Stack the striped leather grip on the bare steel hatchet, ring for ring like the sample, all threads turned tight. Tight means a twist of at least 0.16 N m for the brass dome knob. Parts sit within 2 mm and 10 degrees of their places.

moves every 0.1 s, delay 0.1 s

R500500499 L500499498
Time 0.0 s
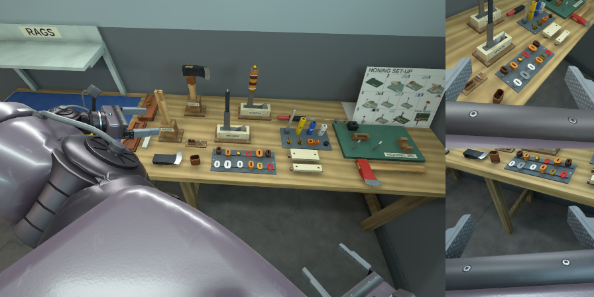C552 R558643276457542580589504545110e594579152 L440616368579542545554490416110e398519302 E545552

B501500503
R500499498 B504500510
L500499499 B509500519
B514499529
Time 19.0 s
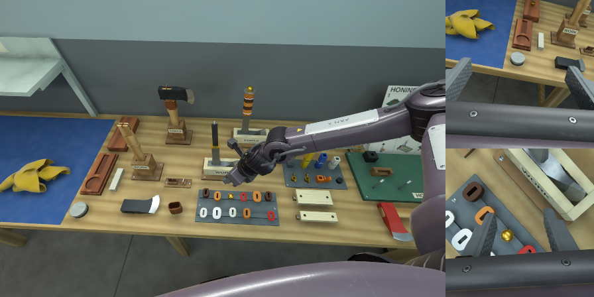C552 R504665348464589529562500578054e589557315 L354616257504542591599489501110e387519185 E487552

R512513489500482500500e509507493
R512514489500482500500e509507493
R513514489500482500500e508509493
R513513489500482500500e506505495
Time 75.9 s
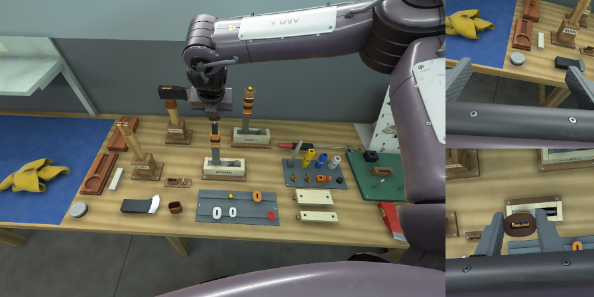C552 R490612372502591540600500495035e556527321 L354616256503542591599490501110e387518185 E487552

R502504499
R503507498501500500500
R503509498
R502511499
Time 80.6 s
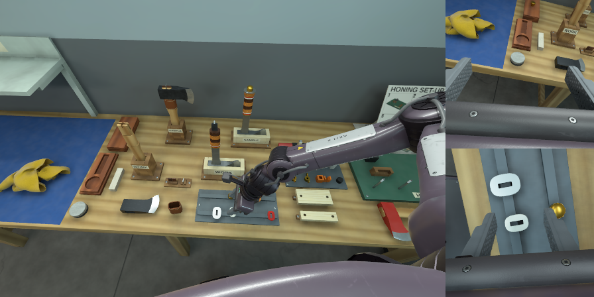C552 R504675325461592506514499599054e590563314 L354616257503542591599489501110e387519185 E487552

R504505494500495500500
hold
hold
R501500500
hold
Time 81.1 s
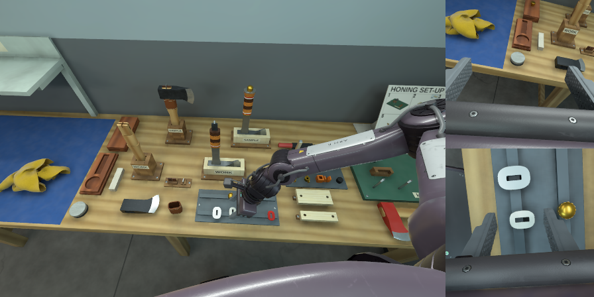C552 R505678322460592502505500600054e591566313 L354616257503542591599489501110e387519185 E487552

R501504499
R500510500
R500514500500499500500
R500514500
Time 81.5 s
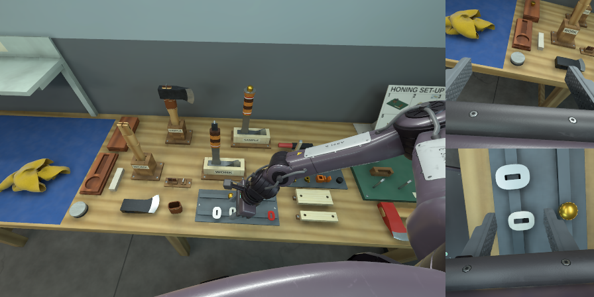C552 R505681323460592502505500600054e590567313 L354616257503542591599489501110e387519185 E487552

R501513500
R501512500
R501508499
hold
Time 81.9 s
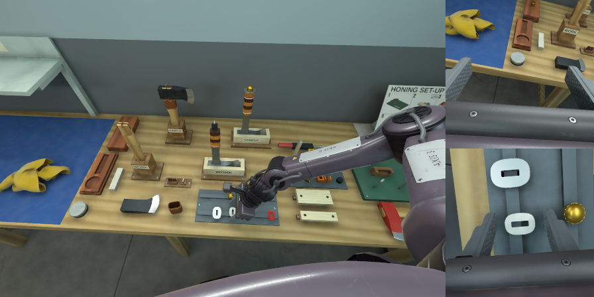C552 R505687323460592502504500600054e587571314 L354616257503542591599489501110e387519185 E487552

hold
R501499500500500501476
hold
hold
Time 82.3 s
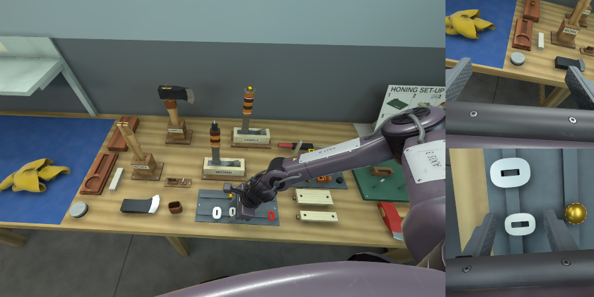C552 R505687323460591502504500600054e587571314 L354616257503542591599489501110e387519185 E487552

R501500499
hold
hold
R501498499
R501488500500501500500
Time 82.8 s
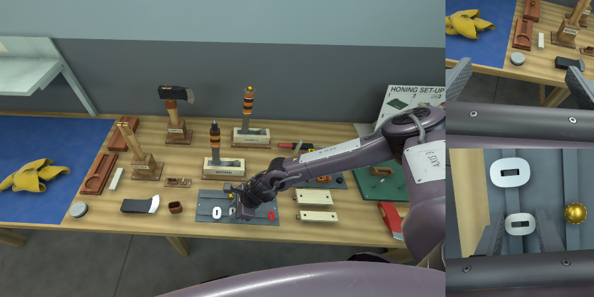C552 R505687323459591502504500600035e587571314 L354616257503542591599489501110e387519185 E487552

R500477502500502500500
R498470506500507500500
R497467511500512500500
R495465514500516500500
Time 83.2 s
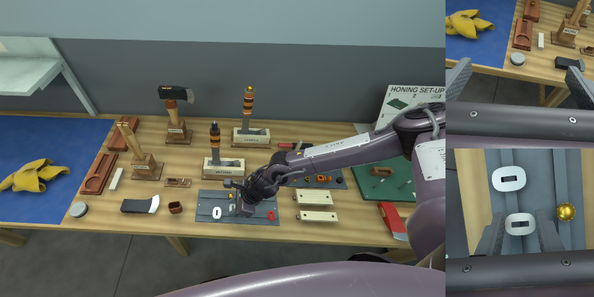C552 R504678324460591504509500600035e590567313 L354616257504542591599489501110e387519185 E487552

R494464517500518500500
R494464518500519500500
R495464517500519500500
R495464517500519500500e495485505
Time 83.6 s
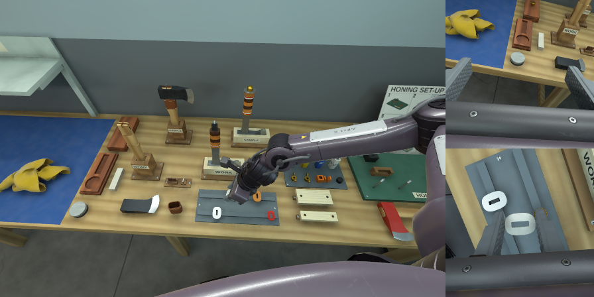C552 R501663331462591514535500594035e593562312 L354616257504542591599489501110e387519185 E487552

R494463517500519500500
R494463517500519500500
R495464517500519500500
R495464517500519500500
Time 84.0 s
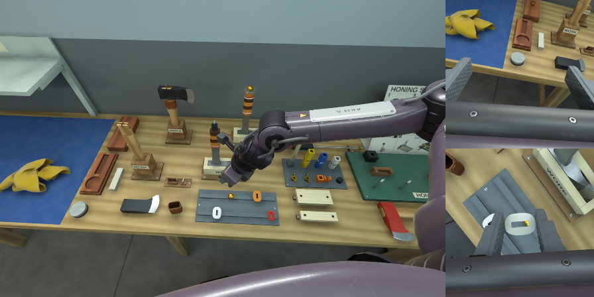C552 R498646339468591525561500579035e591556314 L354616257503542591599489501110e387519185 E487552

R495464516500519500500
R495463516500519500500
R496463516500519500500e479479509
R496464516500519500500
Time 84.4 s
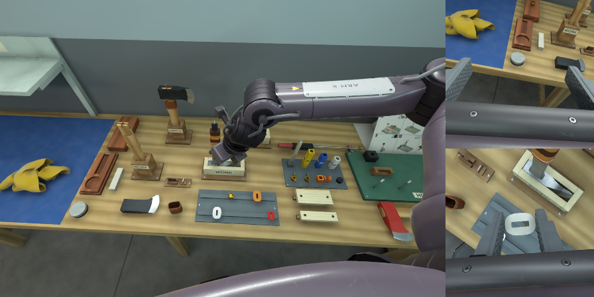C552 R496632346475591532579500561035e584549318 L354616257503542591599489501110e387519185 E487552

R496464517500519500500e475475507
R496469518499519500500e473470505
R496474521500519500500e472466502
R496483524500518500500e469471501
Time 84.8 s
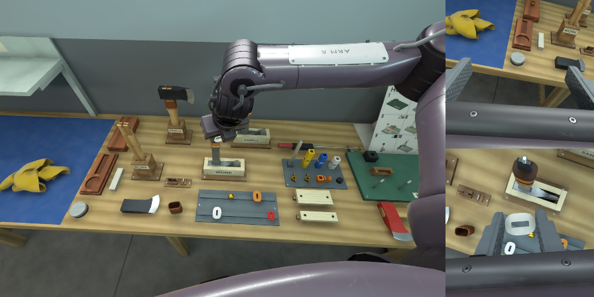C552 R494617354485591538593500536035e574538320 L354616257503542591599489501110e387519185 E487552

R496489527500518500500e467478501
R497496528500517500500e468485501
R498501526501514500500e472494502
R499507517501509500500
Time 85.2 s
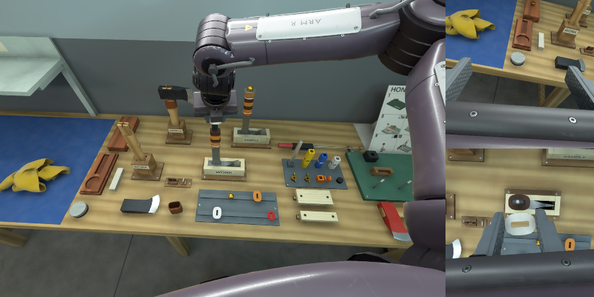C552 R491610367498592540600500505035e561527321 L354616257503542591599489501110e387519185 E487552

R500511508500505500500
R501507502
hold
hold
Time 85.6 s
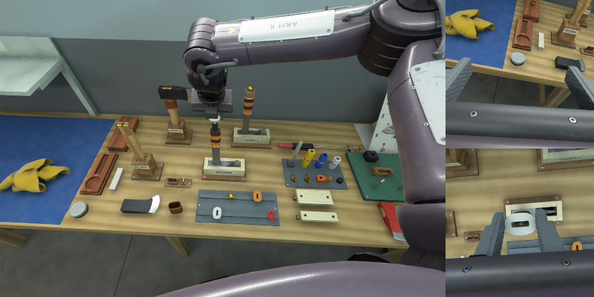C552 R491613372502592540600500495035e556529321 L354616256503542591599489501110e388519185 E487552

R501499499
R501500500
R501504499
R502508498
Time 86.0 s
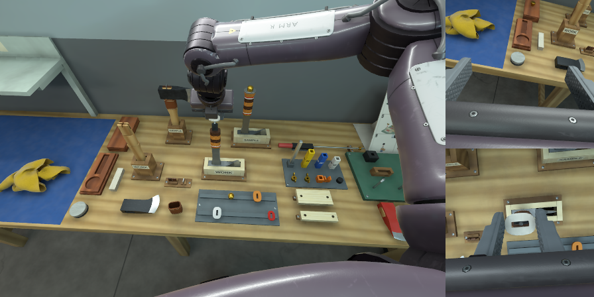C552 R490614372502592540600500496035e556529322 L354616256504542591599489501110e387519185 E487552

R502511498
R502512499
R502514499
R501515499
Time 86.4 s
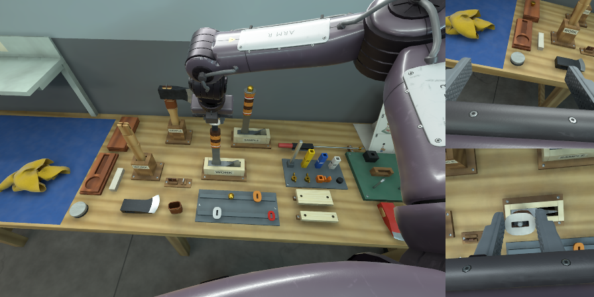C552 R491618372502592540600500496035e556531322 L354616256504542591599489501110e387519185 E487552

R501515499
R501513499
R501508499
hold
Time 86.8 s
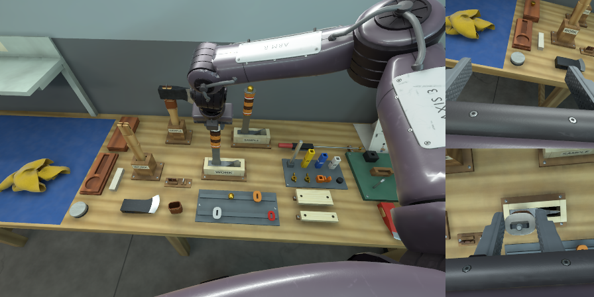C552 R491625372502592540600500496035e555535323 L354616256503542591599489501110e387519185 E487552

hold
R502500500501500501513
hold
R502500499500500500500
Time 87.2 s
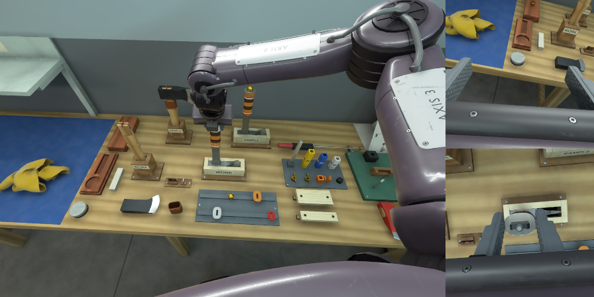C552 R490626372501591541600500496035e555535323 L354616256503542591599489501110e387519185 E487552

hold
hold
hold
R501498494500499500500
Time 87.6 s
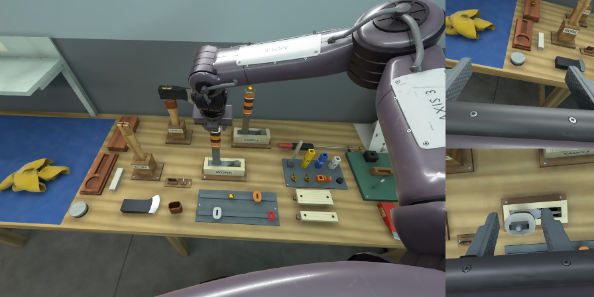C552 R491626372502591540600500496048e555535323 L354616257504542591599489501110e387519185 E487552

R500497485500497500500
R501498476500493500500
R504501469500489501500
R510507470500486501506e521499497
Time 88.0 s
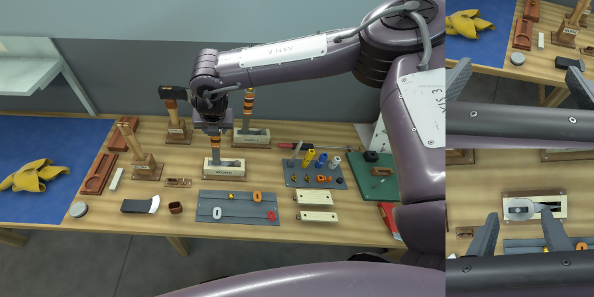C552 R491625366500592540600500501048e558534323 L354616256504542591599489501110e388519185 E487552

R517516476500484500500e526502496
R522522481500483500500e530507495
R523523482500482500500
R522523482500482500500
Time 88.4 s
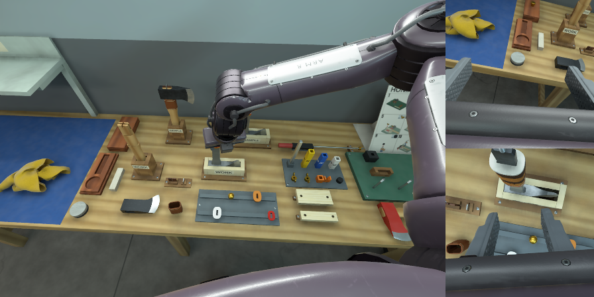C552 R497632355490591539597500525048e570535321 L354616257504542591599489501110e387519185 E487552

R522522481500482500500
R522522481500482501500
R522522481499482501500e537522484
R522523482500482500500e537528481
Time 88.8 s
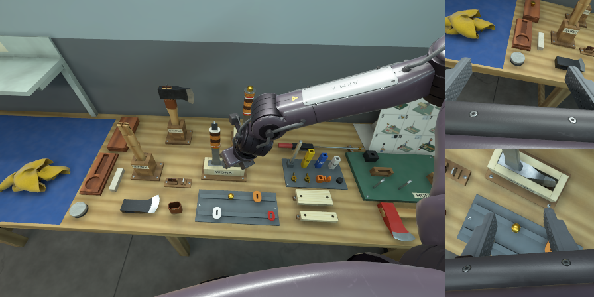C552 R506642347479591535586500551054e585540316 L354616257504542591599489501110e387519185 E487552

R523523482500482500500e534525479
R523522482500481500500e532522478
R522522482500481500500e526518477
R523523480500482500500e523516477
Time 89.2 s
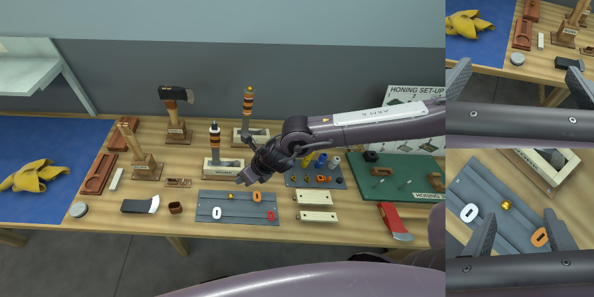C552 R515652339470591527569501572054e600551307 L354616257503542591599490501110e387519185 E487552

R523522481500482500500e520513478
R523523481500482500500e517513479
R523523482500482500500e513509483
R523523481500481500500e511507485
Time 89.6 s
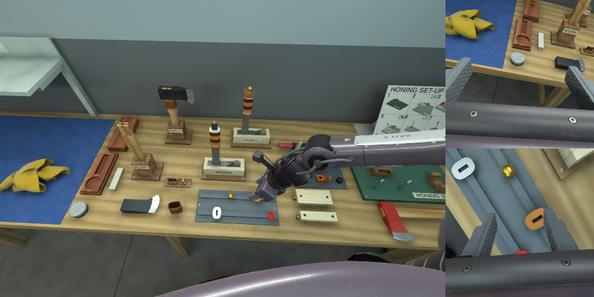C552 R525663331464592518546501589054e610557297 L354616257504542591599489501110e387519185 E487552

R523522481500481500500e510506486
R522521482500483500500
R519519483500485500500
R515515487500488501500
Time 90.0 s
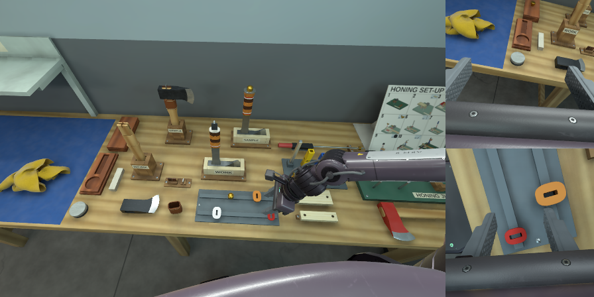C552 R535673323461592507520501598054e613560292 L353616257503542591599489501110e387519185 E487552

R511511491500492500500
R507506494500495500500
hold
hold
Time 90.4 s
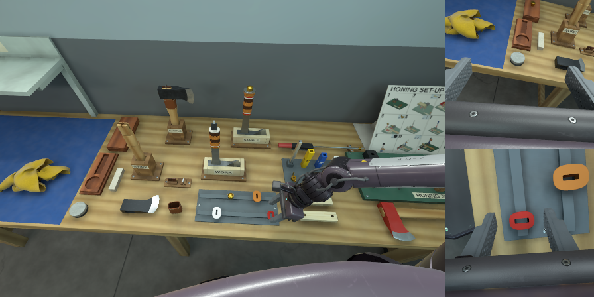C552 R540678319460591502506501600054e614561291 L353616257503542591599489501110e387519185 E487552

hold
R500507500501499500500
R500514501501499499500
R500515500500499499500
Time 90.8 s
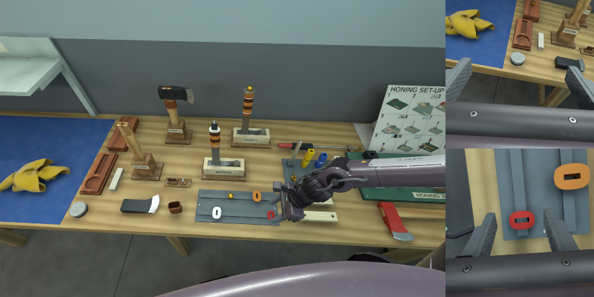C552 R540679319460591502506500600054e613561291 L353616257503542591599489501110e387519185 E487552

R501513500
R501512499
R501510499
R500506499
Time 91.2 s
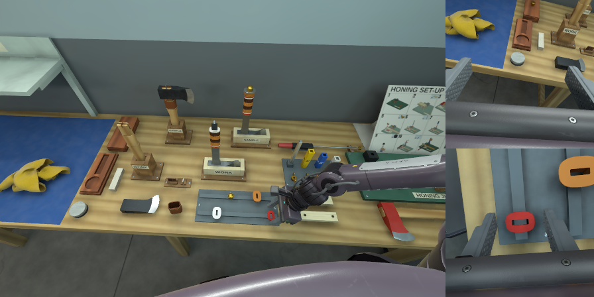C552 R540686319460592502505500600054e611564294 L354616257503542591599489501110e387519185 E487552

hold
hold
R501499499501500500476
hold
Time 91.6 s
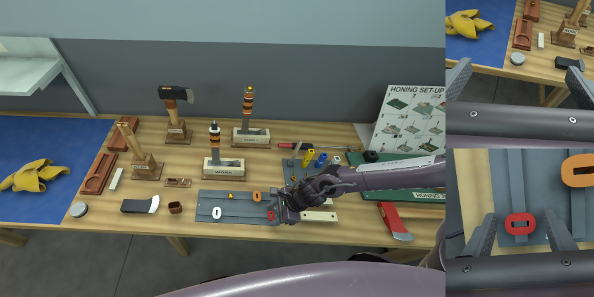C552 R540687319460592502505500600054e610565295 L354616257503542591599489501110e387519185 E487552

hold
hold
hold
hold
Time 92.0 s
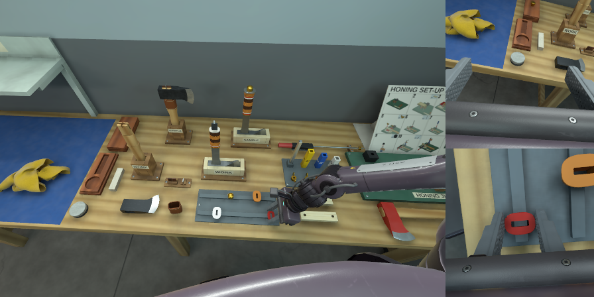C552 R540687319460592502505499600035e610565295 L353616257503542591599489501110e387519185 E487552

R501498500
R500488501
R498477502500502500500
R493471506500507500500
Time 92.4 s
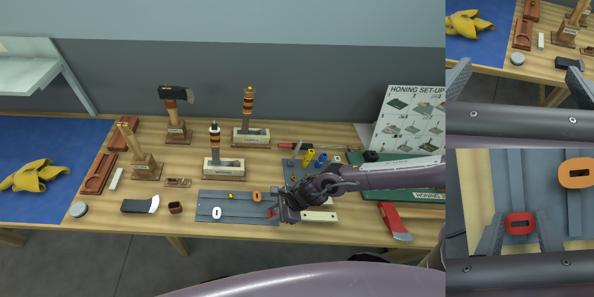C552 R540684320460592503505499600035e611564294 L354616257503542591599489501110e387519185 E487552

R487468511500512500500
R483466516499515500500
R480464518500518500500
R479463519500519500500
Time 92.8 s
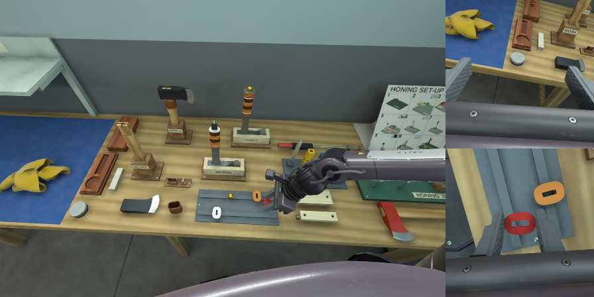C552 R533669326462592510524500597035e614560291 L353616257503542591599489501110e387519185 E487552

R479463519500519500500
R480464519500519500500
R480463518500519500500
R480463518500519500500
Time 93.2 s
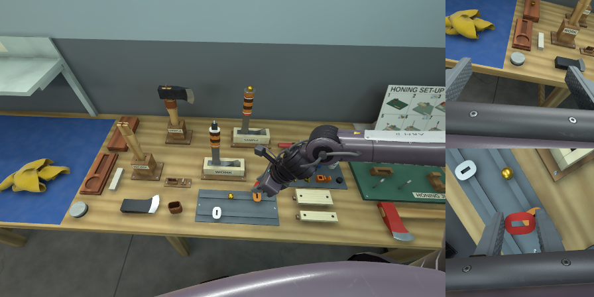C552 R524653334466592521552500586035e612558295 L354616257503542591599489501110e387519185 E487552

R480464519500519500500
R480463518500519500500e478488525
R481463518500519500500e475484526
R481463518500519500500e471483526
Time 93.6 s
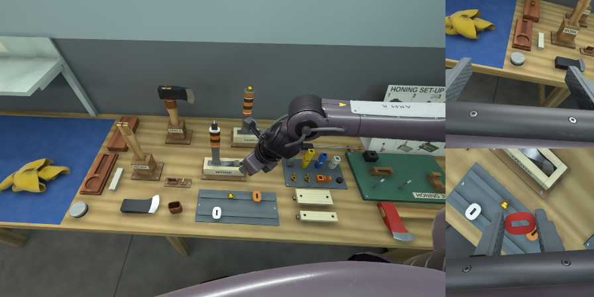C552 R514636343474592530574499567035e604554304 L354616257503542591599489501110e387519185 E487552

R481463518500520500500e467483525
R481463518500520500500e467481522
R481464518500519500500e463476520
R481469520500519500500e462468516
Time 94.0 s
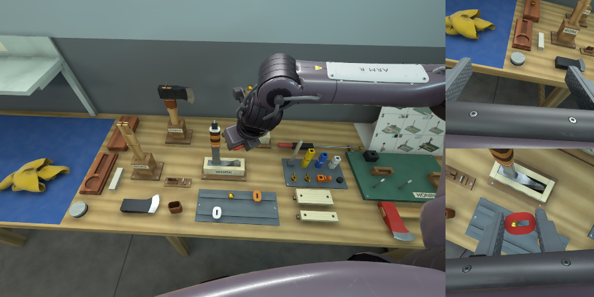C552 R506620351483592536591500542035e591546314 L354616257503542591599489501110e387519185 E487552

R481475522500519500500e459467512
R480482526500519500500e457469509
R481491528500519500500e454475507
R483497528501517500500e456484505
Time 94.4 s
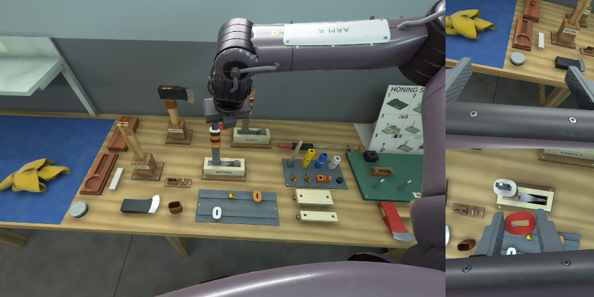C552 R498611360493592539598500518035e573532320 L354616257503542591599489501110e387519185 E487552

R486501525501514500500e463494504
R491506517501509501500e476503504
R496510508500504501500
R501507502
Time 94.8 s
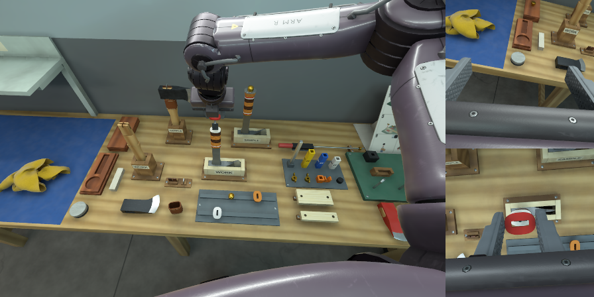C552 R491612371502592540600500496035e558528321 L354616256503542591599489501110e388519185 E487552

R502502500
hold
hold
R501504498501501500500
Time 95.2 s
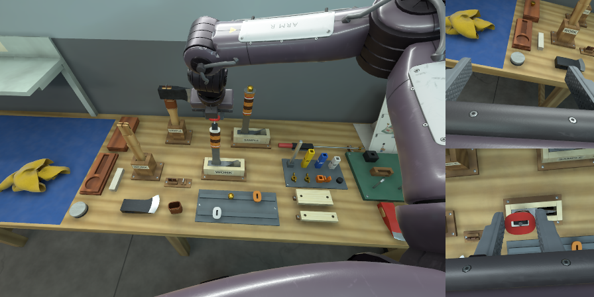C552 R490613372502592539600500496035e556530322 L354616256503542591599490501110e387519185 E487552

R501508497
R501510498
R501511499
R502513499
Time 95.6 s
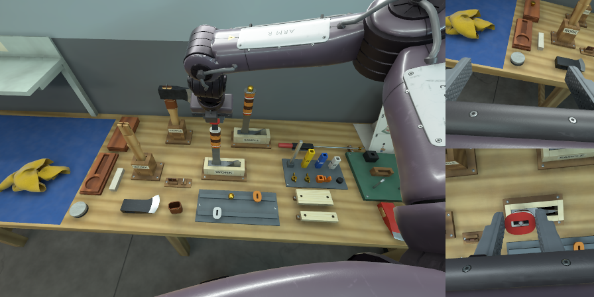C552 R490617372502592540600500495035e556531322 L354616256504542591599489501110e387519185 E487552

R502513499
R501513499
R501513499
R501508499
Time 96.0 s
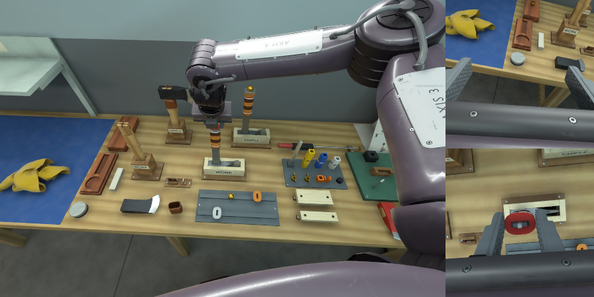C552 R490623371502592540600500495035e555534323 L354616256503542591599489501110e387519185 E487552

hold
hold
hold
R501500499500500500513
hold
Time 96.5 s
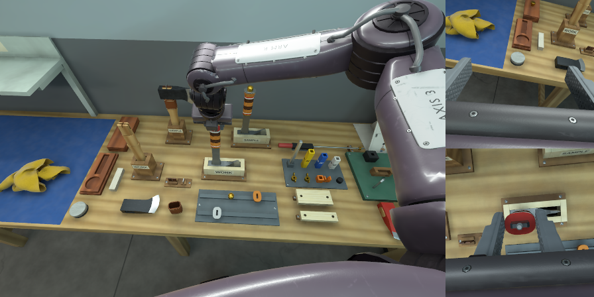C552 R490625372502591540600500495035e555535324 L354616256503542591599489501110e387519185 E487552

hold
hold
hold
hold
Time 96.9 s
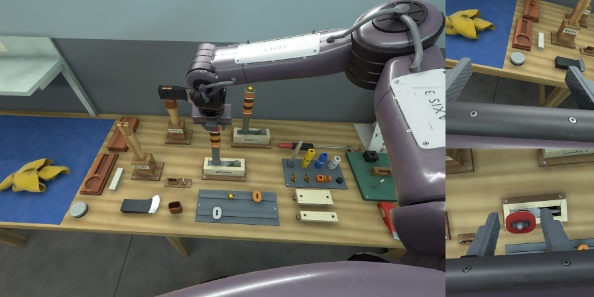C552 R490625371502592540600500495048e555535323 L354616256504542591599489501110e387519185 E487552

R502498494500499500500
R501497485500497500500
R501498477500493500500
R503502471500489501500
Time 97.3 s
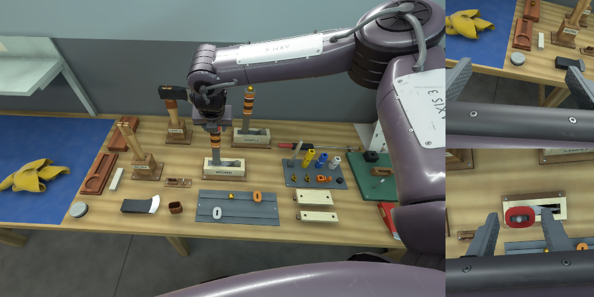C552 R490624368502592540600500497048e556535323 L354616256504542591599489501110e388519185 E487552

R508508474500486501515
R513515482500483500500
R517521488500482500500e526506496
R517522490500482500500
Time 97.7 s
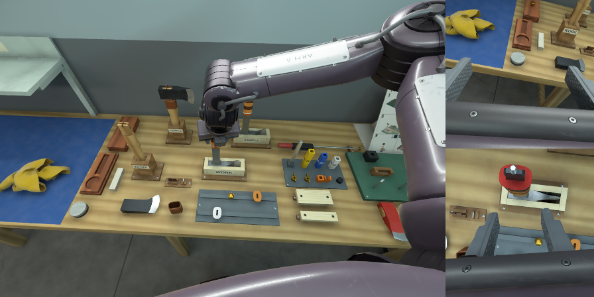C552 R492627359494591540599500515048e566536322 L354616257504542591599489501110e388519185 E487552

R517522490500482500500
R517522489500482500500
R517522489500482501500
R517521489500482501500
